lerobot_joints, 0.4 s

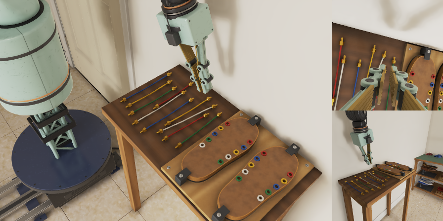R joints 61 35 134 10 -10 -75, 339 -587 117, 14 -32 -94, 4 -94 33, 10. Torso joints 156. Base. Camera -177 -1022 760, 42 50 -75, 76 -65 0
{"j1.pos": 61.5, "j2.pos": 35.4, "j3.pos": 133.8, "j4.pos": 9.8, "j5.pos": -9.8, "j6.pos": -75.1, "grip.pos": 6, "t1.pos": 156.3, "forward.pos": 0.0, "left.pos": 0.0, "turn_left.pos": 0.0}

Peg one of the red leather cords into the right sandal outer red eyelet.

{"j1.pos": 64.0, "j2.pos": 36.4, "j3.pos": 139.6, "j4.pos": -17.5, "j5.pos": -22.0, "j6.pos": -55.1, "grip.pos": 6, "t1.pos": 156.2, "forward.pos": -0.2, "left.pos": 0.0, "turn_left.pos": 0.0}
